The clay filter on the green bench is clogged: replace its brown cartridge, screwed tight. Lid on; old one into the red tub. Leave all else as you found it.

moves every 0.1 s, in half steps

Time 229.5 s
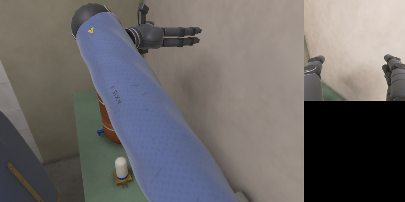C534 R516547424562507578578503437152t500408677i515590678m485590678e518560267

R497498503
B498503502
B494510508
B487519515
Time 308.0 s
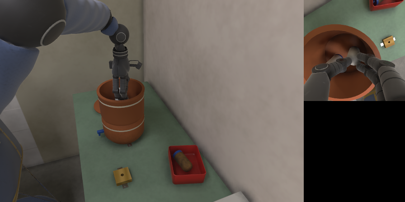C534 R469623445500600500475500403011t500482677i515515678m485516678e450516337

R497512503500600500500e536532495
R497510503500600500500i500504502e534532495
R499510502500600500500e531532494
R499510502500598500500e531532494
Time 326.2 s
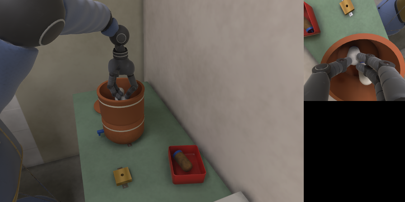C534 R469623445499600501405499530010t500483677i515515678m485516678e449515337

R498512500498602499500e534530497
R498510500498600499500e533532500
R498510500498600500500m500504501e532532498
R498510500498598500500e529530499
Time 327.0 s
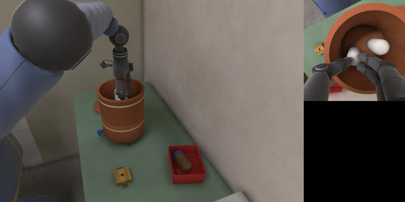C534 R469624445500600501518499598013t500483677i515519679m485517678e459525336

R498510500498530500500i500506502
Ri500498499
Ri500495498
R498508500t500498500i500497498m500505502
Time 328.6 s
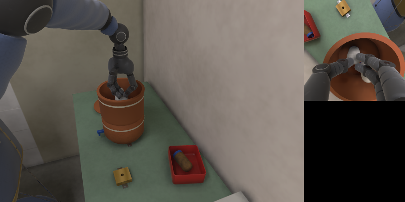C534 R469622445500600501403499522005t500486675i515514677m485513677e444511337

R498500500500404500500t500495503i500503502m500504502
R496498501500402498500e469478510
R496504501501422498500
R497512503502462500500
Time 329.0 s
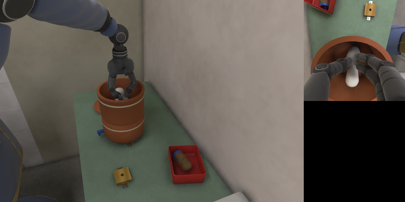C534 R468623445500600500408500461010t500483677i515515678m485515678e438506339

R500516500500508500500
R500512500500556500500e524518498
R498512500500588500500e534526495
R498510500498598500500i500500501e540532494
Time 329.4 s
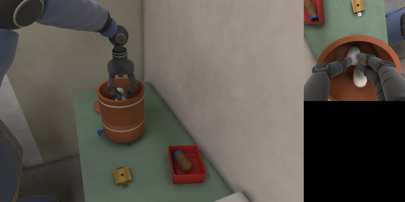C534 R469624445501600501400500504010t500483676i515516677m485516678e441509338

R500510500499600502500e540534496
R498510500499600502500e538532494
R498510500500600500500t500498501e538532494
R498510499500600500500e536532495
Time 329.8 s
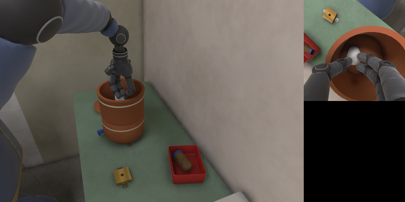C534 R469624445500600501430499571011t500483676i515516678m485516678e448514337

R498510500498600500500e534532497
R499510502498600500500e533532500
R500510500498600500500i500503502e532530498
R500510498498600500500t500502499m500498500e531528498
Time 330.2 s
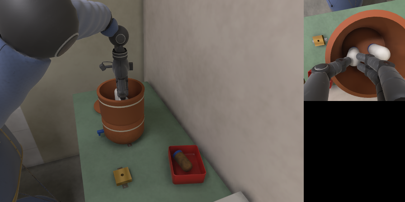C534 R468624446499600501496499600013t500481677i515513677m485519679e454520336

R502508500498582500500i500504503m500496500e525524500
R502508500498544499500i500505503m500495499
Ri500506503
Rt500502499i500507503m500494498
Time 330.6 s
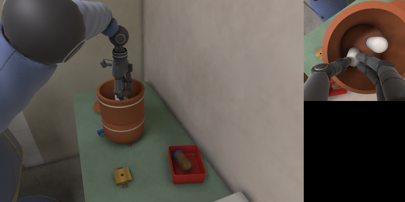C534 R468624446499600501523499597013t500481677i515513677m485519680e456522336

R501508498m500493498
R501506498498498499500t500494499i500517503m500501497
R501500498498490499500t500484500i500528503m500511498
R501490498500480498500t500474499i500535502m500521497
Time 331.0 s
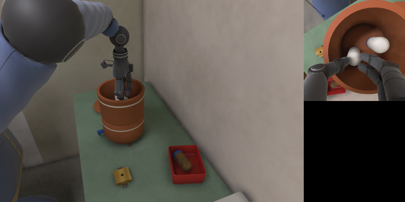C534 R469624445500600500517500598033t500472676i515530680m485524677e456522336

R498474500500468498500t500482500i500523499m500520499
R494462501500458498500t500492500i500505498m500512500
R494460501500452498500i500496499m500504501e470472504
R498466500498450499500i500494500e467470508
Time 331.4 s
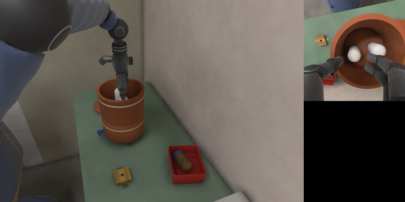C534 R469617445501600500484500599059t500459676i515542678m485540677e451517336

R499476502495448497500e468472519
R497484503493448496500e467472525
R497490503490450494500e466472529
R497492503490450492500e465474532
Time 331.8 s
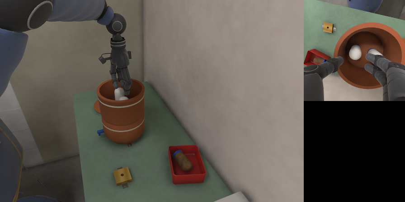C534 R469614445504600495447506585058t500459676i515539678m485539678e443510340

R495494503488450493500e463476534
R497494503488450495500
R497496503486450495500
R496498501484450496500e457476540
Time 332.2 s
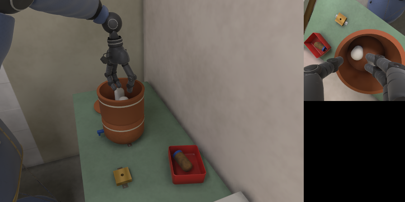C534 R469613446511599489419516557058t500459676i515539678m485539678e434505348

R495498503484450496500
R495498503483452496500
R497498503483452498500
R497500503482452501500e455482542
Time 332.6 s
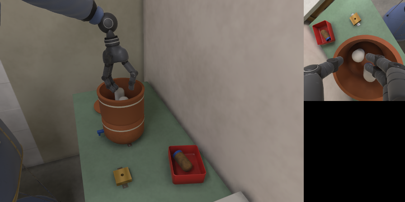C534 R469613446518597482405522521058t500459676i515539678m485539678e425500356

R497500503482452501500
R495502503480452501500e469494541
R495504503480452501500e491504535
R497506503478452502500
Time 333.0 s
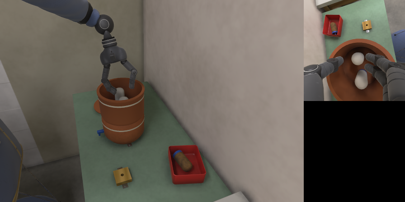C534 R468614446525593475404521481058t500459676i515539678m485539678e417498365

R497508503478454504500
R495514503479456505500
R496522501481458505500
R496532501481460507500e503512528
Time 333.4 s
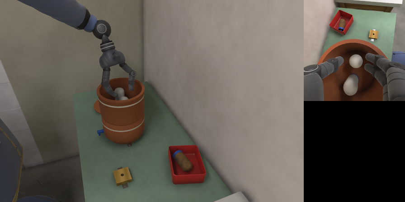C534 R468618446531590470416511448057t500459676i515539678m485539678e411497373

R496538501482462509500e533524523
R499542502485468508500e532524521
R499536502489476505500e518516520
R494530501492486502500e513512517
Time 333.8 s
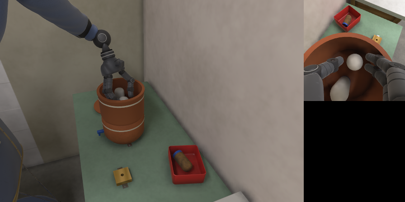C534 R468627446533588467429500430057t500459676i515539678m485539678e416501377

R496528501e516512513
R498522500t500507500i500492500m500493500
R498510500t500512500i500488500m500489500
Ri500489500m500488500
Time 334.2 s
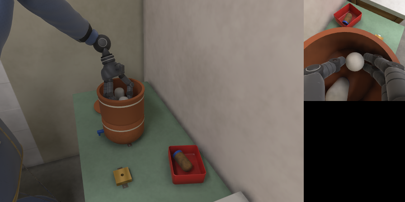C534 R468631446533588467430500429043t500467677i515532678m485532678e418503379

Rt500506499i500495499m500495500
Rt500516495i500488496m500489497
Rt500528489i500479493m500481494
Rt500531487i500477492m500478492
Rt500532487i500475492m500476492
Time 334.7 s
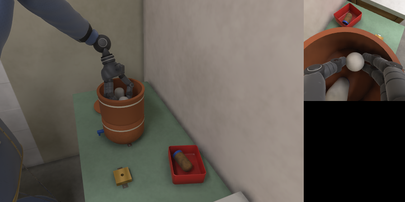C534 R468632446533588467430500429038t500469676i515529678m485530678e418503379

hold
hold
R496496501500506500500
R496496501500514500500
R499496502500522500500
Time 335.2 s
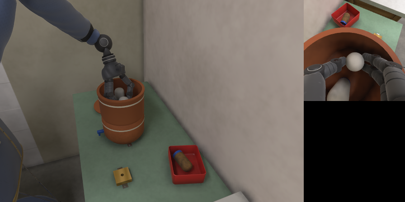C534 R468632446531589465425500434038t500469676i515529678m485530678e419504380

R499496502500528500500
R499496502500532500500
R499496502500532498500
R499496502500530498500
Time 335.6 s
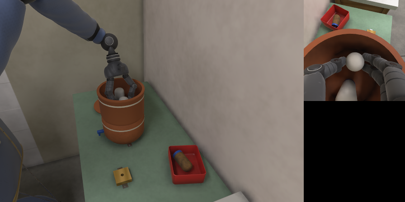C534 R469632446522589459412500452038t500469676i515529678m485530678e421507384

R499496502500528500500
R498496500500518500500e503510518
R496496501500510498500
hold
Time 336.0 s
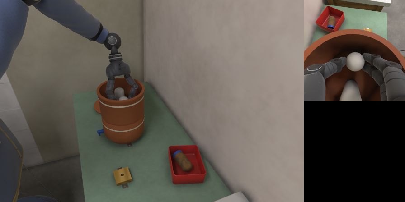C534 R469632446519589457409500459038t500470676i515530679m485530678e421508386

hold
R496496501t500516495i500487496m500487496
Rt500499500i500499500m500499500
Rt500498500i500501500m500501500
Rt500498500i500503500m500503500
Rt500498500i500504500m500504500
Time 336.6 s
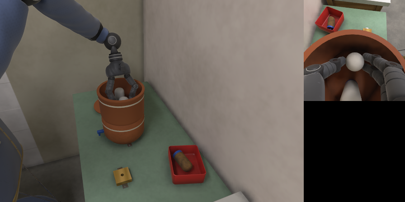C534 R469631446518589457408500461043t500466676i515532679m485532678e421508386

Rt500494500i500509499m500507500
Rt500492500
Rt500495500i500505499m500504500
hold
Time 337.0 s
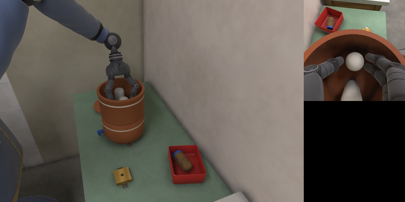C534 R469631447518589457407500462057t500460676i515539678m485539678e422508387

Rt500500501
R498488500
R498472500e478488504
R496448501e442472509
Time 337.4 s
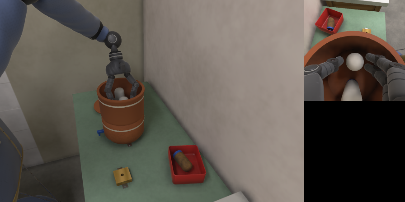C534 R469629446518589457407500462057t500459677i515539678m485539678e419507386

R495424503500498500500e428466508
R490418517505490503500t500503499i500498500m500498500e445470494
R482430534510480508500t500511498i500492499m500492499e470476479
R476450550516470513500t500504499i500497500m500497500e493482465
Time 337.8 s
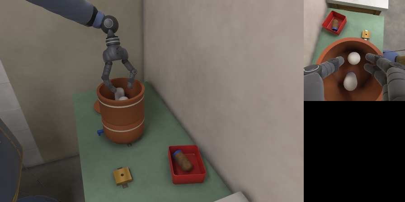C534 R466613450518591462411499455052t500463676i515538678m485537678e407500384

R467466566522460513500t500512497i500491498m500491498e513488453
R461474574523454511500t500496501i500502500m500502500e541498442
R459476574525452510500i500502501e561508441
R462476576527454508500m500505501e555508447
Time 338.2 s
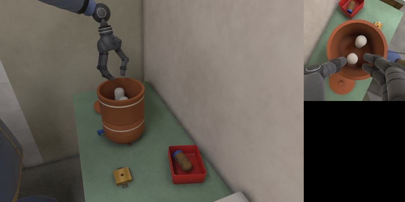C534 R459607466519597483430501428046t500466676i515535677m485534677e413498373

R462478576526452504500
R459480574525452500500
R459484574524452498500t500499500
R463494572522450496500
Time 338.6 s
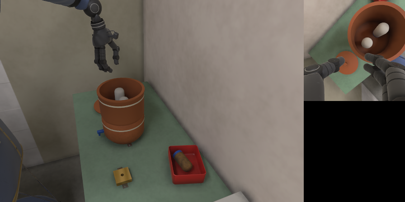C534 R451603483520598507461515409051t500463676i515536678m485536678e418499366

R465504567519448493500
R466514562516448492500e522510490
R467524558515448488500
R471536555511448485500
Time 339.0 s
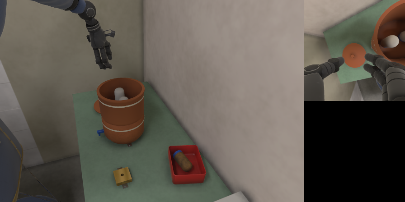C534 R444606497520594526499527404052t500462676i515536678m485536678e422500365

R473548548506450484500
R476560543504450483500
R478570537501450479500e506514533
R483582529496450478500e501516545
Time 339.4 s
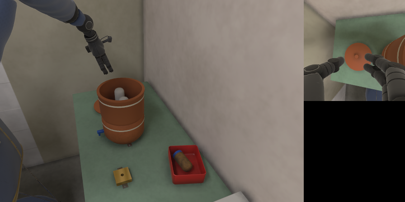C534 R440618507521591536539525412052t500462676i515536678m485536678e423503371

R484592525493450479500e501520553
R487598522491452480500e501524560
R488602518488452478500e498526565
R489600515488454478500e497528567
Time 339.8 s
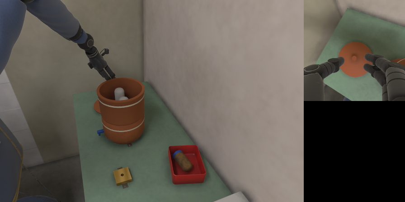C534 R437640512522590536572510431052t500462676i515536678m485536678e421507385

R489592515489456480500e502532564
R491576513490464484500e525542549
R494554510493474487500e533540533
R495532505496484493500e520524520
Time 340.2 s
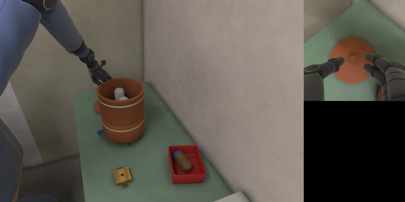C534 R436657515524590536589495454052t500462676i515536678m485536678e424515396

R496510501e506508509
hold
hold
hold
hold
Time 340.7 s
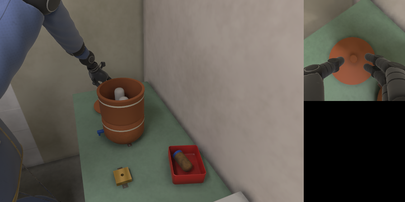C534 R435659515524590536590494456052t500462676i515536678m485536678e424515397

R499514502
R499532502
R501548504e546546519
R503556505e557558521
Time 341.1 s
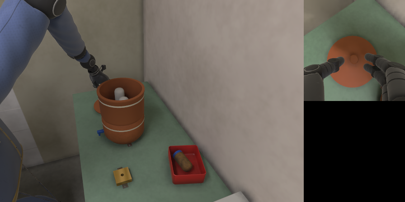C534 R436665516524590536590494456052t500462676i515536678m485536678e429520399

R503550505
R499536504
R497526505e520528513
R499522504e529532509
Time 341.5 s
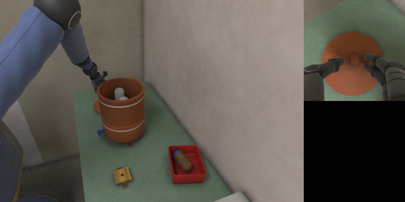C534 R436675517524590536590494456052t500462676i515536678m485536678e435528403

R500514502
hold
hold
Rt500504500i500495500m500496500
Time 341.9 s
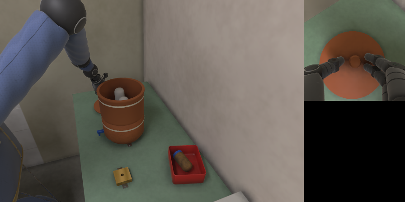C534 R437677517524590536590494456052t500462676i515536678m485536678e437530404

R500498500500498500500t500512500i500488500m500488500
R500498500i500488500
Rt500512500i500487500m500488500
Rt500504500i500497500m500497500
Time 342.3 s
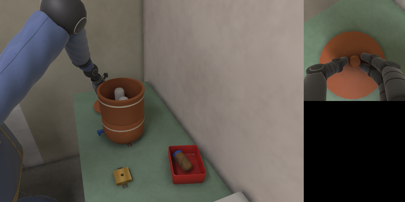C534 R437677517523590536590494457029t500474676i515524678m485526678e437530404

Rt500508498i500493498m500494499
Rt500516494i500488495m500489496
Rt500522491i500482493m500484494
R498496500t500519492i500484494
R498484500t500520492i500483494m500484495
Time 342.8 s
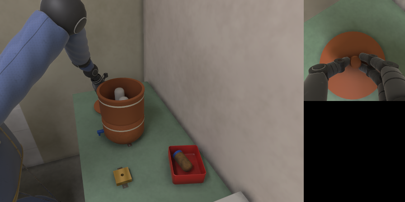C534 R437677517523590536590494457021t500478676i515521677m485521677e437530404

R498470500t500521491i500482494m500483494
R498462499t500524490i500480493m500481493
R498458499t500526487i500478491m500478491
R500470498t500528487i500477491m500477491
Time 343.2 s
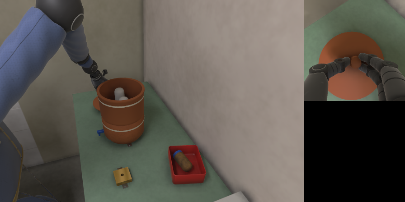C534 R437670517523590536590494457020t500479675i515520678m485521677e436527401

Rt500527487
hold
R498496500
R498492500
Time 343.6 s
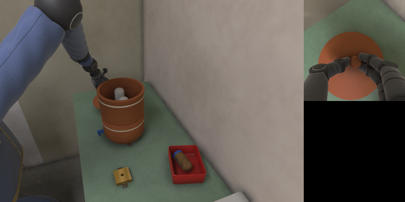C534 R437669517523590536590494457019t500479675i515520678m485521677e436526400

R498476500
R498458499
R498432499
R498410499e476460469
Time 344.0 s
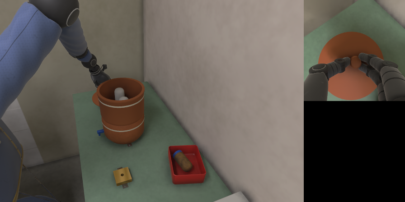C534 R437661517523590536590494457019t500479675i515520678m485521677e434523396

R498396500e470454464
R498390500e472458462
R500388500e472460462
R498388500e472464464
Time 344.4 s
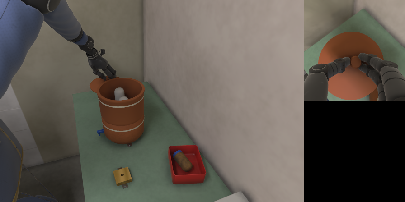C534 R437638517523590536590494457019t500479675i515520678m485521677e427512387

R498388500e471466466
R500388498e467466469
R500390494e469468467
R503392487500502498500
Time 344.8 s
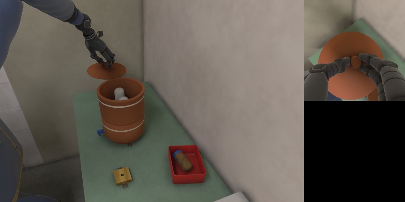C534 R437614516523590536590494457019t500479675i515520678m485521677e420504379

R512406466500506498500
R523422445498510499500
R532450422498512499500
R536474408498514499500
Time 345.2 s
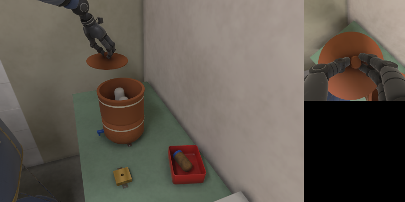C534 R442598505526590534587493451019t500479675i515520678m485521677e416498366

R541492403498514499500e508486426
R541498403499514496500e504488429
R537502404499514496500e513496429
R537502404498514499500e537512428
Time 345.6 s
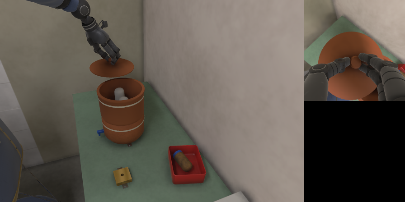C534 R451598483531590531581491442019t500479675i515520678m485521677e419495348

R539500403497516497500e539514428
R540502405497516497500e519508431
R532506415497512497500e520510439
R525512430497510497500m500476490e540524448
